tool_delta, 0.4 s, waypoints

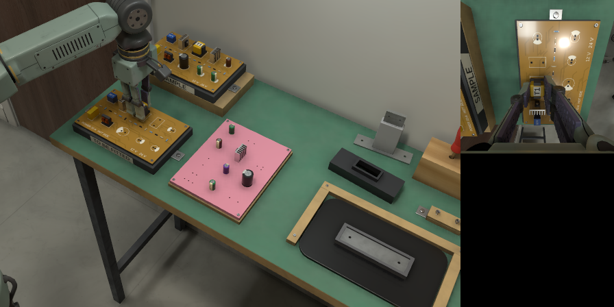R -169 806 851, 0 100 0, -54 0 -84, 24. Camera 1728, 3 75 66, 100 -4 0

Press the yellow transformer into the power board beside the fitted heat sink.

R500500506500500500490
